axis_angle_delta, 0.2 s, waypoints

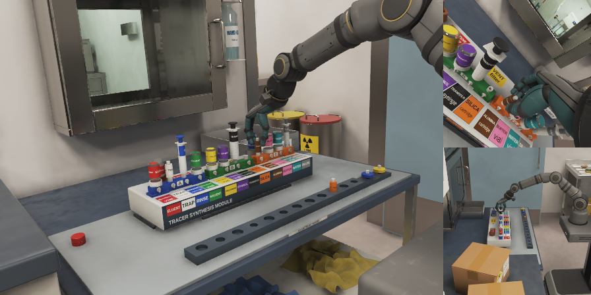R 653 -105 906, 0 0 -100, 100 0 0, 20, tips 13 23 104, 20 56 105, 6 55 105. Base. Camera -69 567 1145, 77 -59 -25, -62 -78 -7

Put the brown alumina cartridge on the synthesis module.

position: -1.4 -0.2 3.4; rotation: -0.86 -0.35 0.38 0.1; gripper: 2.8; thumb: 0.0 -0.3 0.0; index: 0.0 0.3 0.0; middle: 0.0 0.5 0.0
base: 0.0 0.1 0.0
